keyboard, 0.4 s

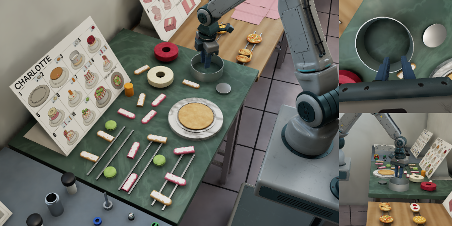R 136 992 1176, 0 100 1, 37 1 -93, 24. Base. Camera 1065, 0 74 67, 100 1 0

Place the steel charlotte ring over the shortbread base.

> d10 r1 s4 q3
